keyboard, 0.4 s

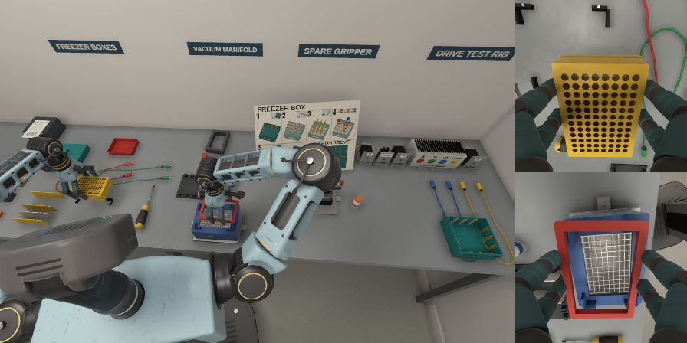R -147 806 416, 2 100 1, -14 1 -99, 80, tips 19 -47 131, 19 49 131, -19 48 131, -19 -48 132. L -678 821 528, 0 100 0, 6 0 100, 77, tips 19 46 131, 19 -48 131, -19 -48 131, -19 46 131. Base. Camera 943, -2 82 58, 100 3 0

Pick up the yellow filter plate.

R> a7 f12 s2 q1 x15 L> x15
